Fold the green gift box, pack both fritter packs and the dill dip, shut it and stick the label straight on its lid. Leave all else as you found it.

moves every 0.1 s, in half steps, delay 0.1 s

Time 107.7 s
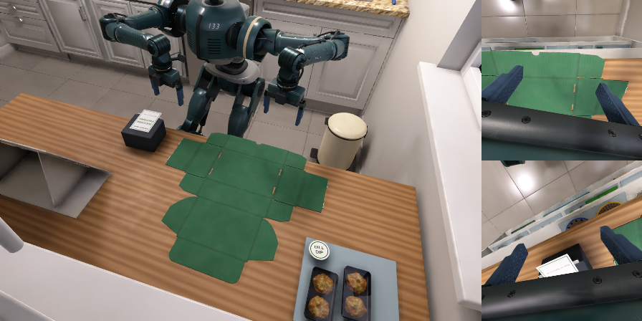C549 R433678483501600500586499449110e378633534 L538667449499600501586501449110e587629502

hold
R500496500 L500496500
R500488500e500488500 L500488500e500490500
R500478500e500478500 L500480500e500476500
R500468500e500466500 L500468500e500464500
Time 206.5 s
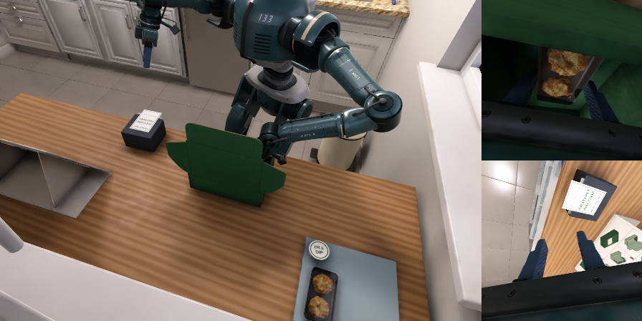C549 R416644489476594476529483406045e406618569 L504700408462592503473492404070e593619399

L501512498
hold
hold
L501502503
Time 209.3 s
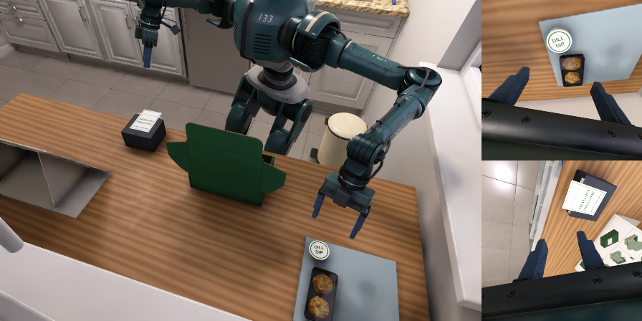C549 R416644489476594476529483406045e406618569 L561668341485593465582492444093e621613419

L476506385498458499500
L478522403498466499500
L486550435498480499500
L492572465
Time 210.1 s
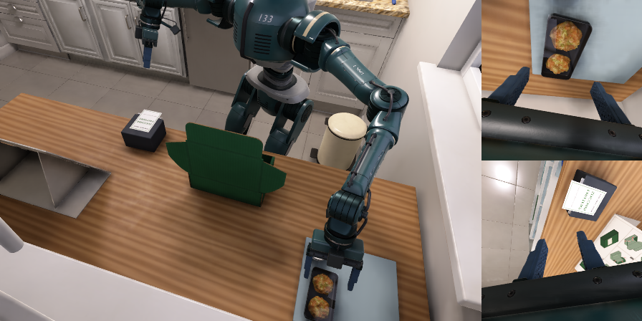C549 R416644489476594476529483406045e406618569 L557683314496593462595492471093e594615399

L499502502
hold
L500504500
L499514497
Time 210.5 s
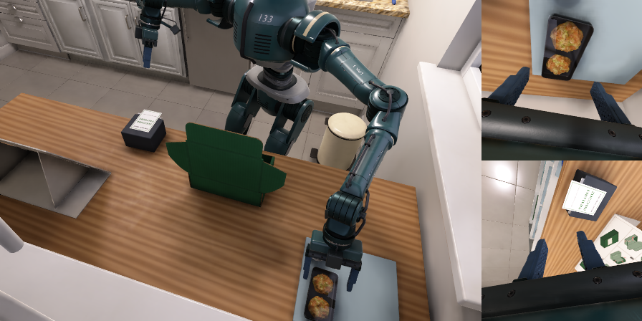C549 R416644489476594476529483406045e406618569 L556684314496592462595492471093e594615399

L498528495
L499546491
L500558489500498500500
L499556491
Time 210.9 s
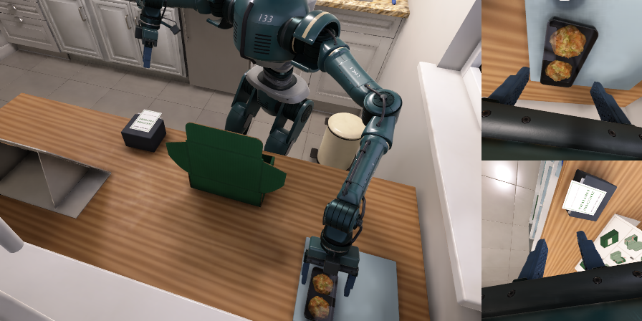C549 R416644489476594476529483406045e406618569 L556691313497592462595492471093e591617398

L498546493
L498534493
L500524496
hold
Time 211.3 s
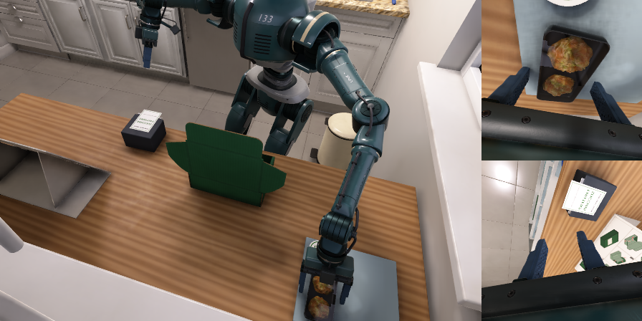C549 R416644489476594476529483406045e406618569 L556700311497592462596492472093e585622396

L500504500
hold
L500504500500500500496
hold
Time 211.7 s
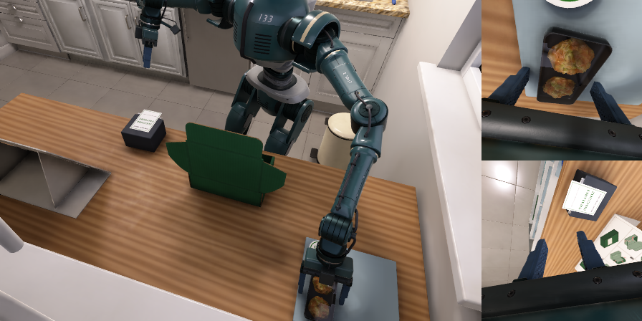C549 R416644489476594476529483406045e406618569 L556701311496592462596492472092e585623396

L503502499501500498496
hold
L503502499499500497496
hold
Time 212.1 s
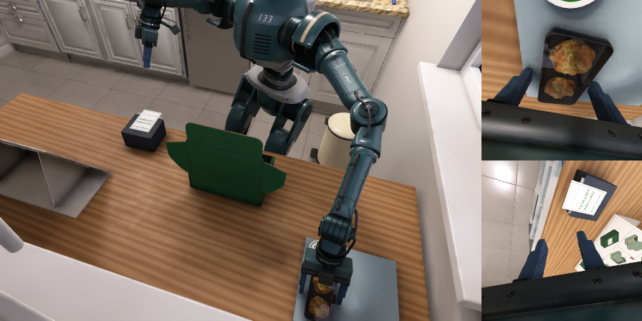C549 R416644489476594476529483406045e406618569 L555701311496592462596492472081e584623396

L503502499500500500496
hold
L501502498500500500496
hold
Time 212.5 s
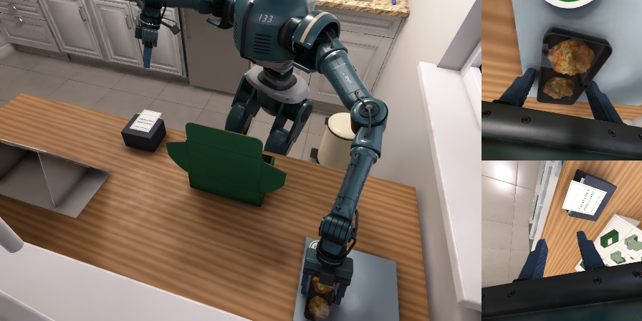C549 R416644489476594476529483406045e406618569 L556701311496592462596492472073e585623396

L498502499500500500496
hold
L500502500500500500496
hold
L500502500500500500496
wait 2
L498482499
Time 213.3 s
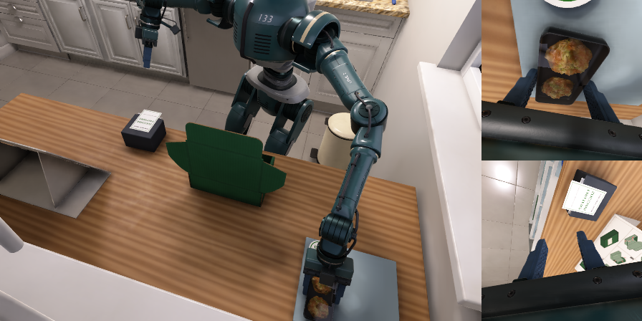C549 R416644489476594476529483406045e406618569 L556701311496592462596492472070e585623396

L500458500
L500428504500502500500
L503412516500506500500
L506402536500516500500
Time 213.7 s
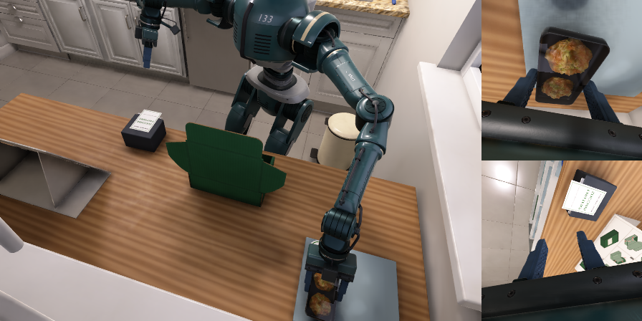C549 R416644489476594476529483406045e406618569 L556693311496592462595492471070e588620397

L511398557500526500500
L514398573500534500500
L515400582502536501500
L514408588502536501500
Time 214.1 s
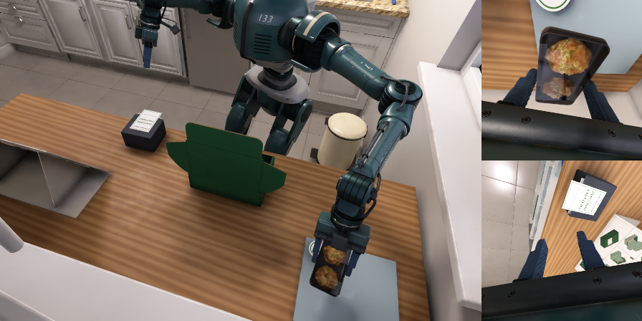C549 R416644489476594476529483406045e406618569 L558672323490592462589492455070e605613405

L516416595503538499500
L518430602503538499500
Re501500498 L519442609502538501500e559516566
L519456616502538501500e555524571
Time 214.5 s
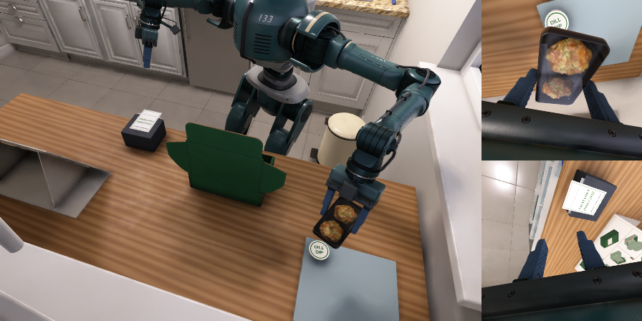C549 R416644489476594476529483406045e406618569 L562654343480592467573491433070e620612418

L515464621502538501500e548522571
L500476617502538501500e537518563
L481486608503538499500e524516545
L457496595503540499500e509512521
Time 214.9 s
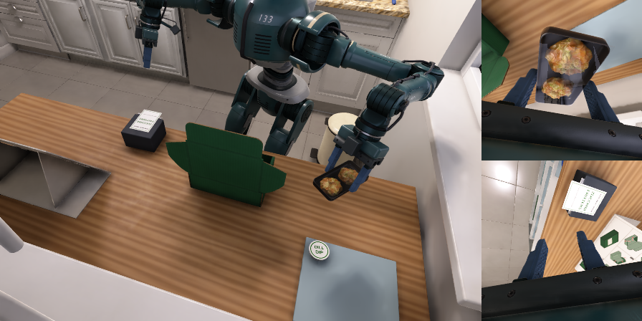C549 R416644489476594476529483406045e406618569 L564646368472592473552491415070e631617433

L434506587502540501500
L410516576502540501500
L394524568502538501500
L385528562502538501500
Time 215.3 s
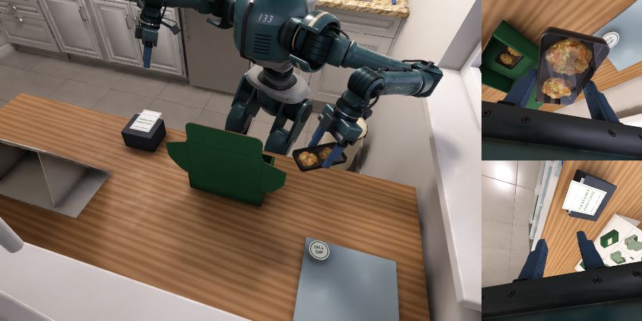C549 R416644489476594476529483406045e406618569 L552647386466592482527491404070e631617434

L384528560502538501500
L382528559502538501500
L382528561501538503500
L389534557501536503500
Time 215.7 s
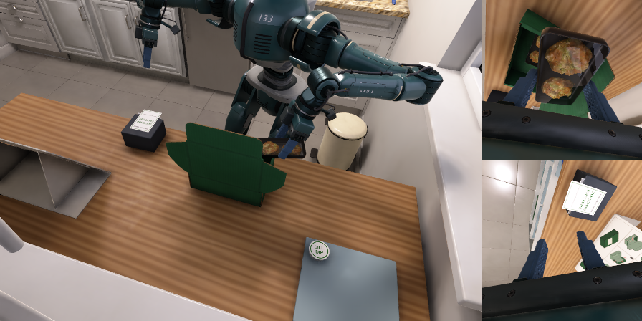C549 R416644489476594476529483406045e406618569 L528653399463593493499492400070e620613418

L403540550499532502500
L426556534500524500500e428496452
L450570520500516500500e448502468
L475566506e472506483
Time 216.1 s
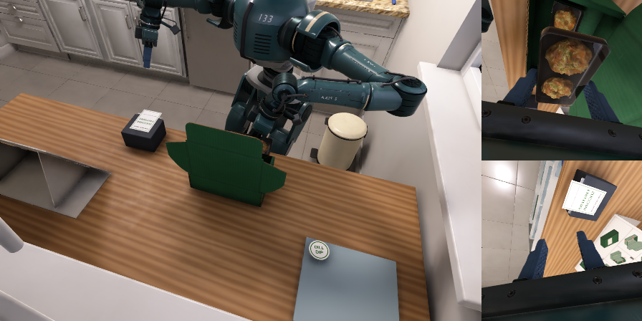C549 R416644489476594476529483406045e406618569 L507662409462593502476492403070e603611404

L492556499
L500532496
hold
hold
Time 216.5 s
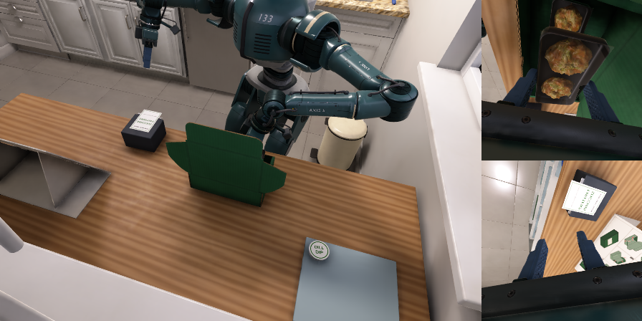C549 R416644489476594476529483406045e406618569 L504673410462593503474492404070e599612401

hold
hold
L500512500
L500528500
L501554498
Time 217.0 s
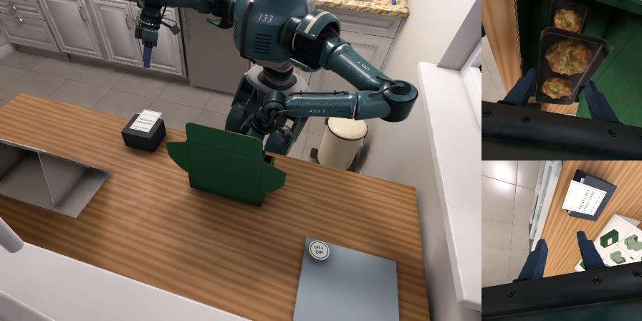C549 R416644489476594476529483406045e406618569 L504674410462593502474492404070e599612401

L500570496
L500576496
L500570496
L499554497500502500500
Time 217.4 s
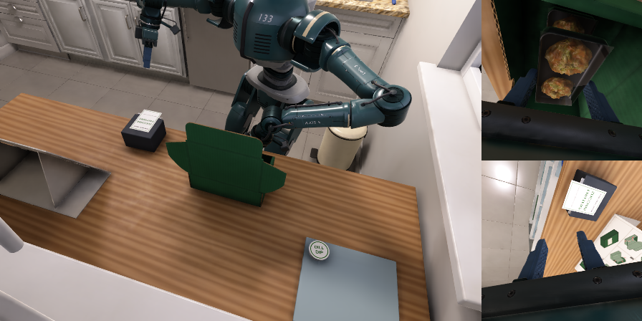C549 R416644489476594476529483406045e406618569 L504688409462593503474492404070e596616400

L499540497
L501526498
L501518498500500500517
L501508498
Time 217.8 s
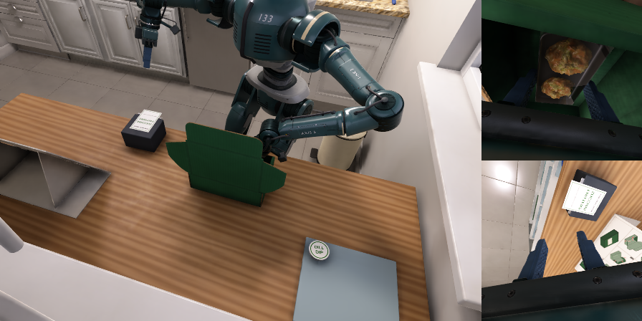C549 R416644489476594476529483406045e406618569 L504697408462593503473492404070e594619399

hold
hold
L500500500
hold
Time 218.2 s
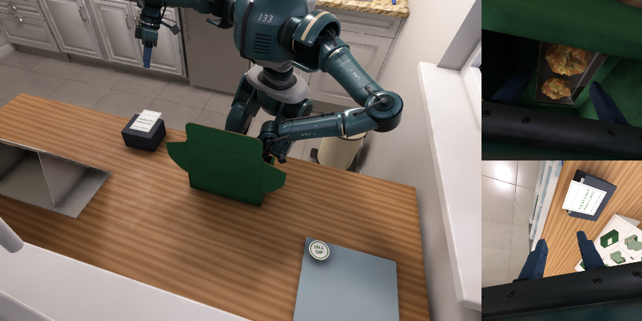C549 R416644489476594476529483406045e406618569 L504698408462592503473492404087e593619399

hold
L509480499
L520454499
L531426497
L538408495500498500500
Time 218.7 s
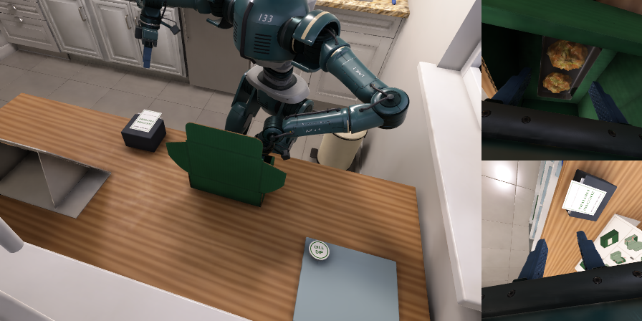C549 R416644489476594476529483406045e406618569 L506692408462592503473492404087e597618400

L546404496
L556412493501500498493
L576438490498500493500
L595466486497500490500
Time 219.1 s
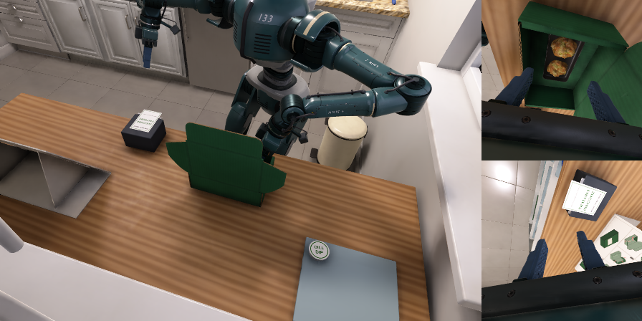C549 R416644489476594476529483406045e406618569 L517673407462593502474492404080e611613409

L611486481498500489500e577506581
L620498476497500486500e570510588
L613502465497500486500e553510577
L598500453497500486500e532502552
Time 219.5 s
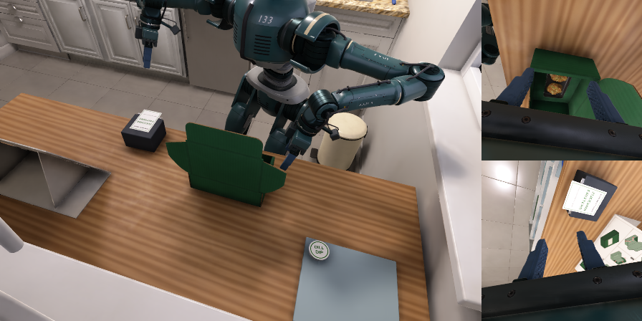C549 R416644489476594476529483406045e406618569 L541670403470595500473491404080e626614425

L581500436497500484500e516500525
L563500421495500483500e498500495
L542498403495500485500
L529496387497500486500
